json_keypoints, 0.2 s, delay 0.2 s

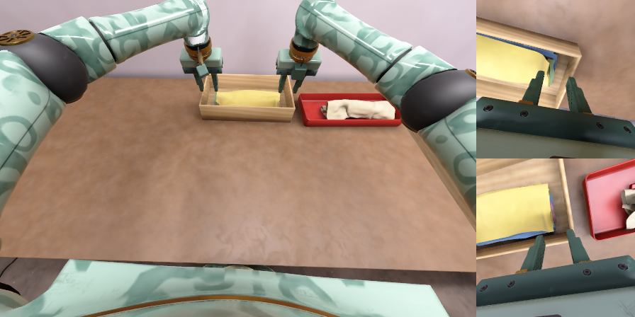R 679 -130 126, 19 2 -98, 2 -100 -1, 38. L 675 133 124, 18 -2 -98, -2 100 -3, 38. Base. Camera 171 4 479, 54 3 -84, 6 -100 0
{"right": {"points": [656.4, -132.2, 244.3, 678.3, -101.1, 126.9, 679.6, -159.0, 126.1]}, "left": {"points": [653.3, 135.9, 242.3, 674.5, 162.3, 123.6, 675.5, 104.3, 125.1]}, "base": [0.0, 0.0, 0.000]}

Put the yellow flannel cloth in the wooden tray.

{"right": {"points": [589.5, -156.3, 286.0, 610.3, -116.8, 168.0, 611.6, -195.0, 168.0]}, "left": {"points": [586.4, 162.5, 285.1, 606.7, 200.6, 166.7, 608.8, 123.4, 167.4]}, "base": [0.0, -0.1, 0.000]}
